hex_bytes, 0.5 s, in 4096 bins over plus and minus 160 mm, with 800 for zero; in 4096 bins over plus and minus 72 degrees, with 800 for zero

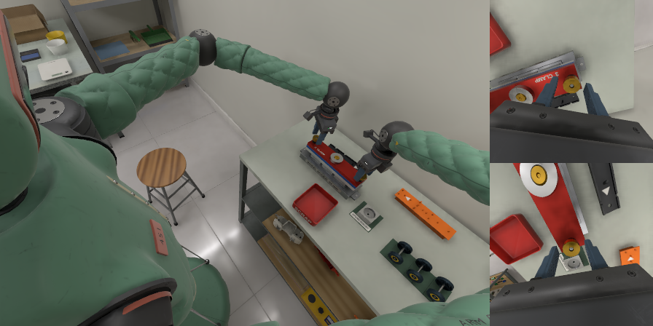R 462 665 445, 0 100 0, 89 0 45, 50. L 327 664 632, 0 100 0, -7 0 100, 50. Base. Camera 788, 3 81 59, 100 -3 0

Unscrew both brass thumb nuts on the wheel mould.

7F87F48268008008008C38067FD8258008008008C4800800800
